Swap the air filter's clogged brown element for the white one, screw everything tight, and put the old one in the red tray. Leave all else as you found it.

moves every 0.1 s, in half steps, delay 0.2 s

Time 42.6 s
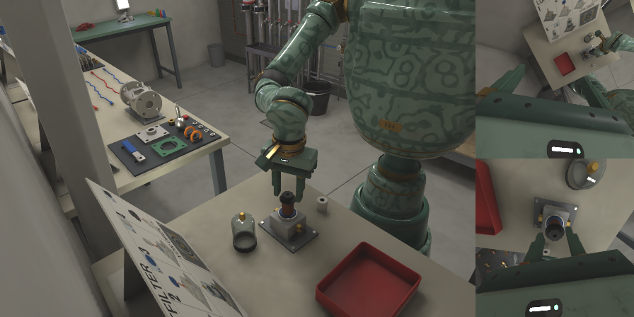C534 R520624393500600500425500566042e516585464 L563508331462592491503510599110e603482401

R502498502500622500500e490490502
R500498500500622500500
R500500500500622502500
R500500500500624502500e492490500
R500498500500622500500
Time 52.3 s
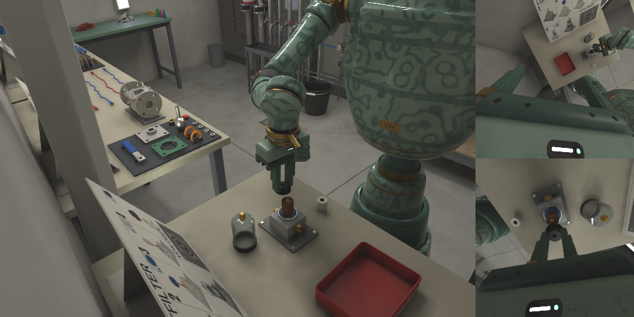C534 R515620400499600500410499457025e512585470 L563508331462592491503510599110e603482401

R448574565500562500500
R465590545500560502500
R481596526500554502500
R492584512500540502500
R498562504500524502500
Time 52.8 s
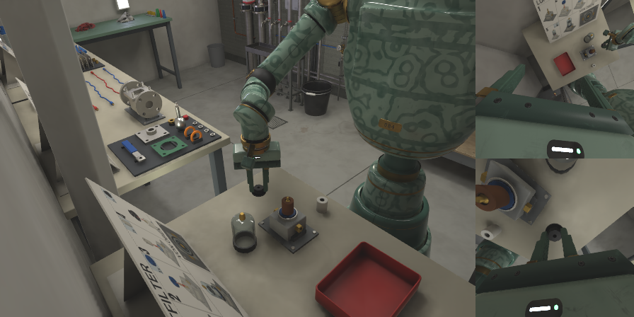C534 R503640414500600500401500511025e512593486 L563508331462592491503510599110e603482401

R500536500
R500518500498504500500
hold
R502502502500500500500
hold
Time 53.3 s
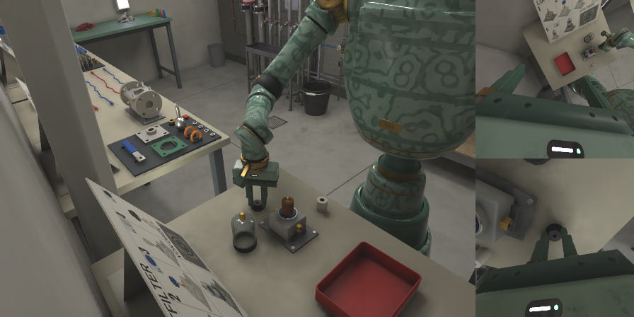C534 R502649415500600499403500523025e515596487 L563508331462592491503511599110e603482401

hold
R500500500500500500500
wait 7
R500500500500500500521
hold
hold
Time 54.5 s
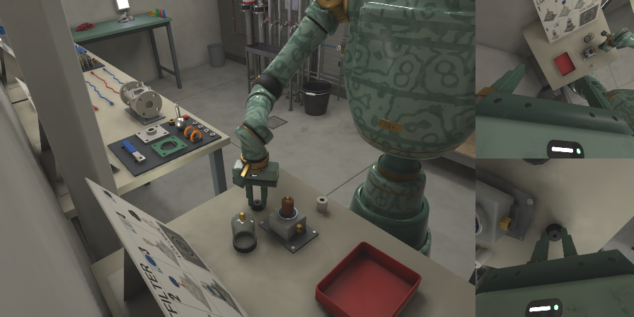C534 R502649415500600500403500523036e515596487 L563508331462592491503511599110e603482401

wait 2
R502492500
R504480500500498500503
R512458494492500502500
R524436485484504506506
R539422475472510511500
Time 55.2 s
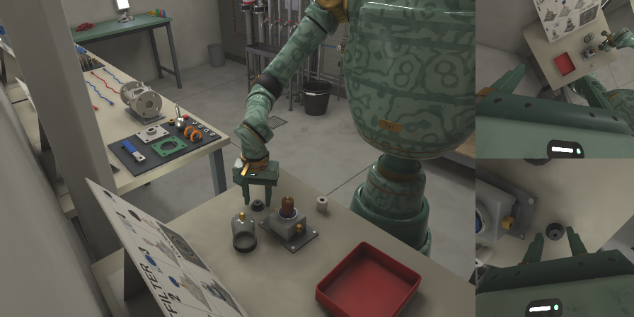C534 R503646414499600499403500523046e514596487 L563508331462592491503510599110e603482401

R555416465458514515503
R563420456450514517500e521524524
R565426452448514517500e532532513
R555444453452514515500
R541470457460510511500
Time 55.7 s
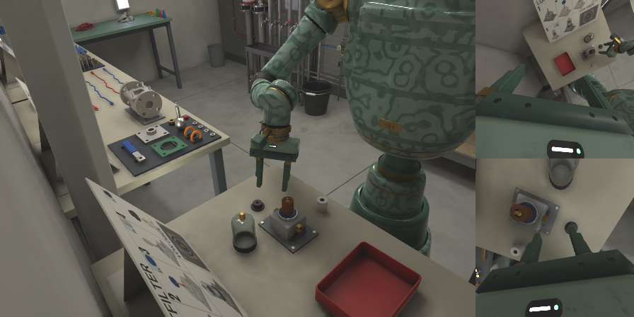C534 R515626406486593467406497533053e517599493 L563508331462592491503510599110e603482401

R523490467472506507500
R510500482486502502500
R504504492494500502500
hold
R500500500500500500500
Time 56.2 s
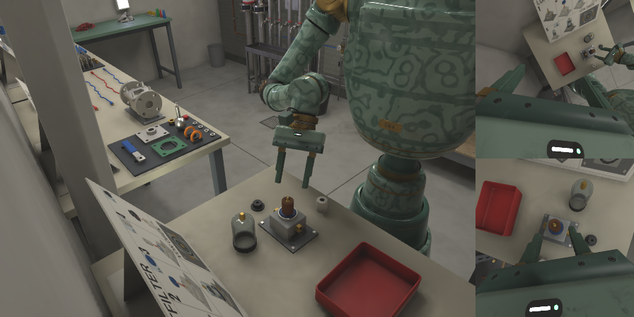C534 R522620398477581446408500540053e521603494 L563508331462592491503510599110e603482401

hold
hold
R500502500
R498508496
R496518492
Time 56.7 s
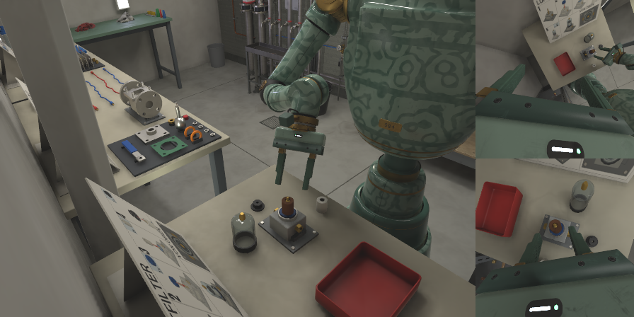C534 R522621398476581446408500540053e521603494 L563508331462592491503511599110e603482401

R492530484
R487542478
R487544474
R489536478
R496522486
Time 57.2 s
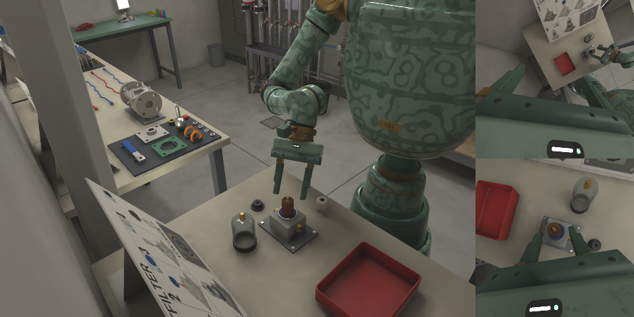C534 R520628394476581446408500540053e522603492 L563508331462592491503511599110e603482401

R498512492
hold
hold
hold
R500500502500500500470
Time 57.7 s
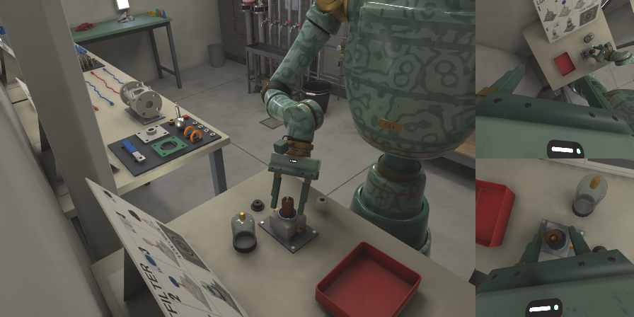C534 R519633391476581446408500540053e522603491 L563508331462592491503511599110e603482401

hold
hold
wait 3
R500492500
R500480500
R500460500e500498490
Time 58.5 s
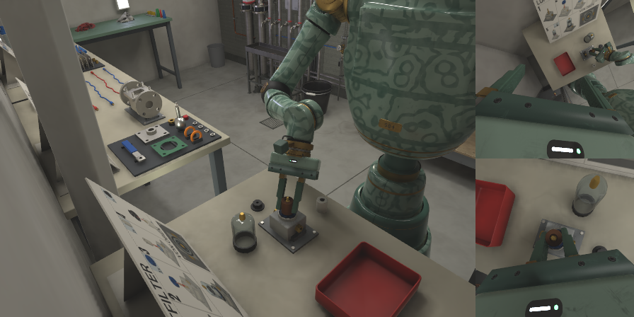C534 R519633391476581446408500540026e522603491 L563508331462592491503511599110e603482401

R502444500
R510434496
R526434491500498500500
R554452481500492500500
R579478472500488500500
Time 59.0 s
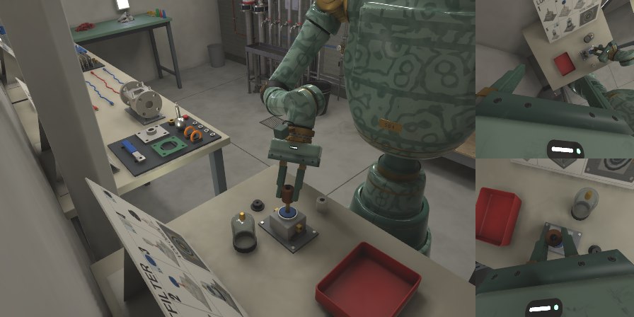C534 R520620390477581446408500540026e521602486 L563508331462592491503511599110e603482401

R597510468500486500500
R597540468500484500500e545520471
R583570474500482498500e538522491
R566592480500482498500e524518507
R542604489498482500500e510512518
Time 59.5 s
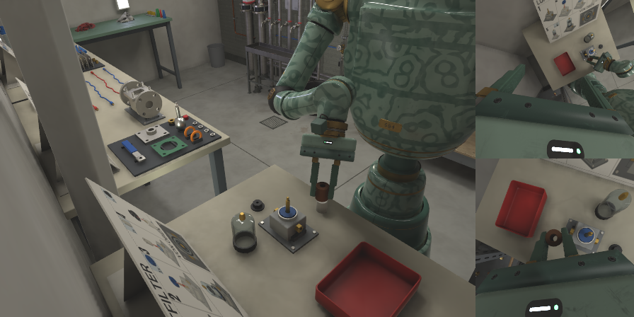C534 R542621383483581444404500528026e530605478 L563508331462592491503511599110e603482401

R524602495498484500500e504508520
R510582500498488500500e500506518
R502558502498492500500
R500534502
R500518502
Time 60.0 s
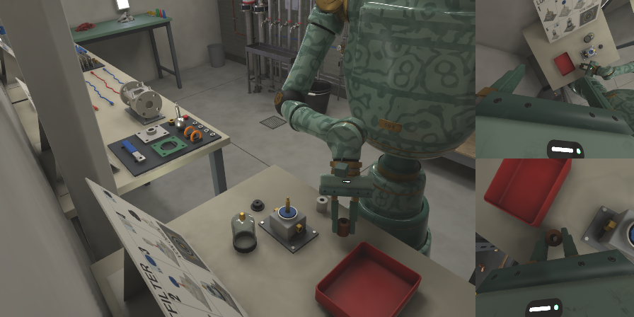C534 R550645380490580441401500516026e532607481 L563508331462592491503511599110e603482401

hold
hold
hold
R500500500
hold
hold
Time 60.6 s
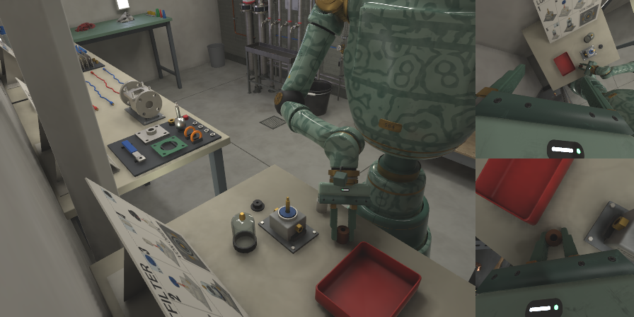C534 R550648380491580441401500515026e532607481 L563508331462592491503511599110e603482401

hold
R500500500500500500520
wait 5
R500498502
R500492504
R500486508
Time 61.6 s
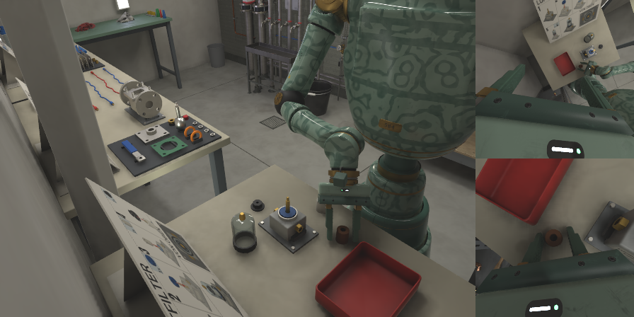C534 R550648380491580441401500515046e532607481 L563508331462592491503510599110e603482401

R502468514
R502450520500502500504
R501436530498504500500
R499432544496506502500
R496446566494506502500
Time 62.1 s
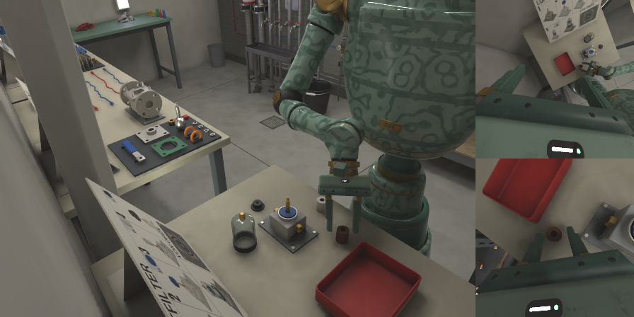C534 R550640383491580441401500516050e530607484 L563508331462592491503510599110e603482401

R492468586494506500503e490506580
R486492600494506500500
R484508600494508502500
R488520580496506502500
R489528552496504500500
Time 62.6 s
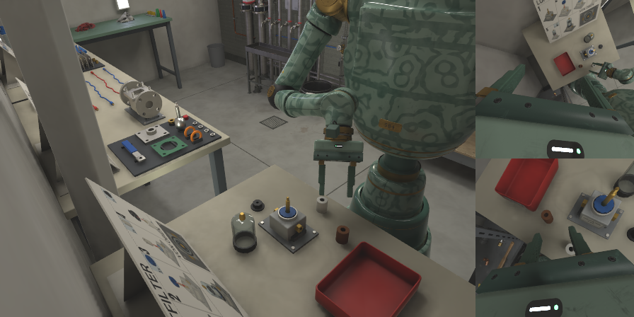C534 R548631404487577437402500521053e526607506 L563508331462592491503510599110e603482401

R493526526498502500500
R494516508
R498508500
R500502498
hold
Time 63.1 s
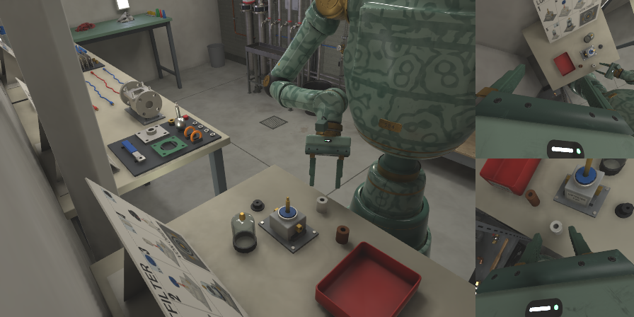C534 R546636414484575436403500524053e525605515 L563508331462592491503510599110e603482401

hold
R498508496
R496518490
R494532482
R493542476
